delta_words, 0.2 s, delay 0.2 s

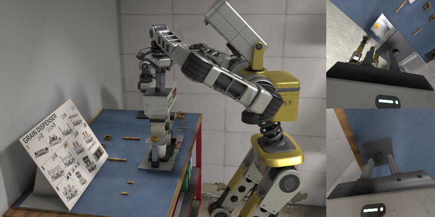R -104 757 2130, 1 100 0, -13 0 -99, 40. L -24 493 1576, -1 100 1, -32 -1 95, 34. Base. Camera 1628, -1 35 94, 100 3 0

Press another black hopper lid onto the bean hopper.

R left 8 down 22 away 7 tipaway 0 L right 24 down 43 near 98 tipaway 0 B500500500
